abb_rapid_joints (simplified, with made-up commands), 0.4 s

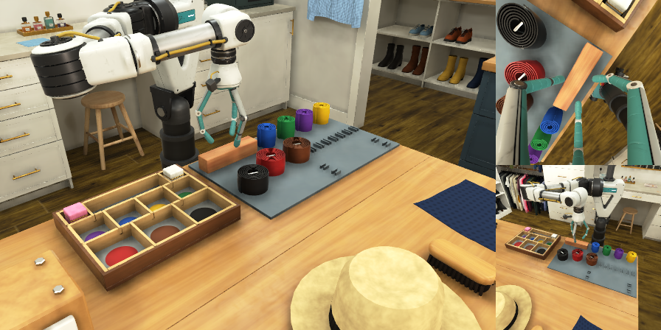R joints 93 64 -83 127 -85 96 80, 363 -206 71, 0 0 -100, -96 28 0, 65, tips 0 -39 199, 34 20 199, -34 20 199. Torso joints 332. Base. Camera 937 -999 543, -47 73 -49, 84 54 -1
MoveAbsJ [93.3,63.6,-82.9,127.0,-85.5,96.0,79.6], v10, fine, tool0;
g_MoveTo 65.4;
Set_thumb [0.0,-38.6,198.9];
Set_index [34.0,19.7,199.1];
Set_middle [-34.1,19.7,199.2];
Set_torso [331.6];
Set_base [0.0,0.0,0.0];

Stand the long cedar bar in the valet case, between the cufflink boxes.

MoveAbsJ [91.0,64.1,-83.9,127.5,-88.1,94.2,79.4], v60, fine, tool0;
g_MoveTo 66.0;
Set_thumb [0.0,-38.8,198.9];
Set_index [34.5,19.8,199.1];
Set_middle [-34.5,20.1,199.1];
Set_base [0.1,0.1,0.0];
